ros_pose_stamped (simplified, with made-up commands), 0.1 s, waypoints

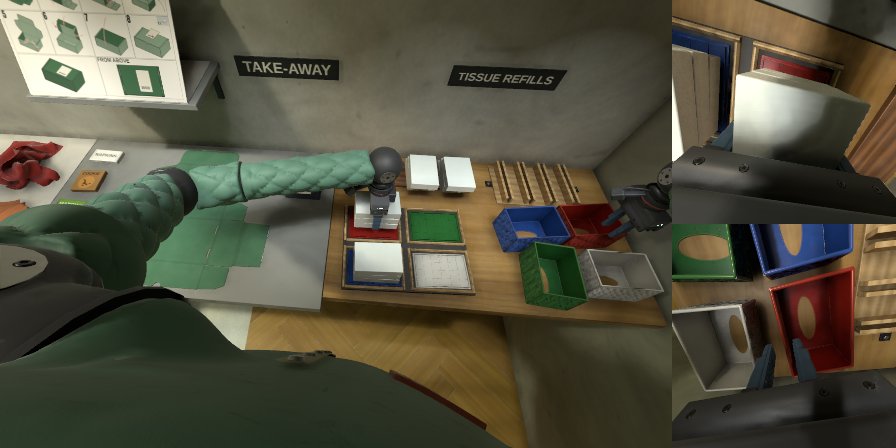R 763 -571 121, 0 0 -100, 94 34 0, 26. L 648 61 72, -1 0 -100, 96 27 -1, 81. Base. Camera 131 17 825, 50 16 -85, 30 -95 0
right_pose: {position: {x: 0.7630, y: -0.5709, z: 0.1208}, orientation: {x: 0.573, y: 0.819, z: 0.002, w: 0.000}}
right_gripper: {position: 0.0258}
left_pose: {position: {x: 0.6484, y: 0.0606, z: 0.0723}, orientation: {x: -0.605, y: -0.796, z: 0.005, w: 0.003}}
left_gripper: {position: 0.0810}
base: {forward: 0.0000, left: 0.0000, turn_left: 0.000}

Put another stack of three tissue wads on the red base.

right_pose: {position: {x: 0.7623, y: -0.5716, z: 0.1205}, orientation: {x: 0.574, y: 0.819, z: 0.002, w: 0.002}}
left_pose: {position: {x: 0.6481, y: 0.0601, z: 0.0668}, orientation: {x: -0.611, y: -0.791, z: 0.005, w: 0.003}}
left_gripper: {position: 0.0795}
